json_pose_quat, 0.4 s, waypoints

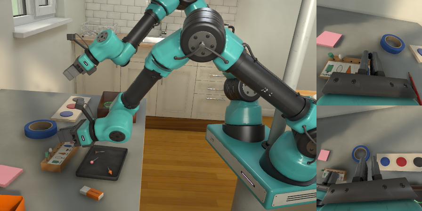R 744 -251 207, 76 -10 -64, -13 -99 0, 13. L 764 -35 65, 89 -35 -27, -37 -93 -1, 9. Camera 714 824 509, -27 -89 -37, -96 26 7
{"right": {"position": [0.744, -0.251, 0.207], "rotation": [0.029, 0.904, -0.060, 0.422], "gripper": 0.013}, "left": {"position": [0.764, -0.035, 0.065], "rotation": [0.110, 0.783, -0.153, 0.592], "gripper": 0.009}}

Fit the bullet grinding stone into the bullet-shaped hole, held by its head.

{"left": {"position": [0.765, -0.035, 0.053], "rotation": [0.109, 0.780, -0.154, 0.597], "gripper": 0.008}}
